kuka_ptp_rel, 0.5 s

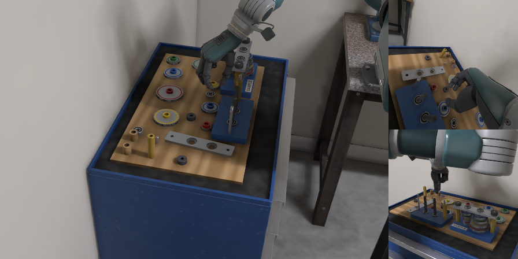R joints 76 63 -87 125 58 -54 35, 478 -119 138, 1 0 -100, 83 56 1, 25, tips 15 26 125, 24 66 126, 6 67 126, -10 40 66, -22 39 59. Torso joints 862. Base. Camera 334 949 831, 14 -77 -62, -98 -21 3

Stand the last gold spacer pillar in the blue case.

PTP_REL {A1 -0.32, A2 -21.74, A3 -0.30, A4 -16.67, A5 -4.22, A6 -2.89, A7 4.98}
GRIP(25.3)
SET_torso({t1 1.2})
